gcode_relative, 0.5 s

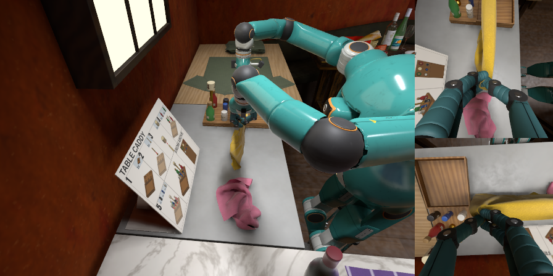R 464 -230 241, -1 0 -100, -1 100 0, 0, tips 0 -9 145, 12 2 147, -12 0 147. L 462 12 242, -1 -47 -88, -100 0 1, 0, tips 0 5 145, 12 0 146, -12 -4 148. Base. Camera 484 718 711, 11 -78 -61, -99 -11 -4

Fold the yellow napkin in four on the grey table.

T1 G91 G1 X-65.1 Y-1.3 Z-63.8
T2 G91 G1 X-65.5 Y1.2 Z-64.8
